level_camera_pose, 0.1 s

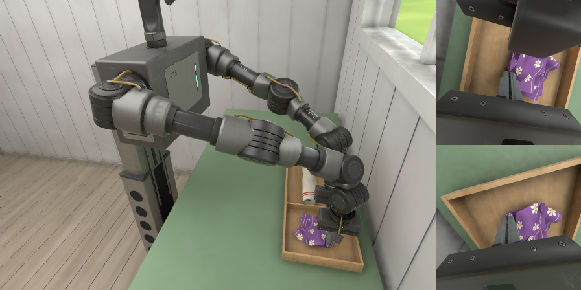R 301 717 551, -4 99 11, -97 -7 24, 2. L 317 717 616, -16 91 -38, -97 -7 24, 2. Base. Camera 746, -4 53 85, 100 7 0
R575679388496599511403493524002 L579679404484591462403493524002 B500500500

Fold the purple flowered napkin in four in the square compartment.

R575679388495599512403492524022 L580679404484591462403493524022
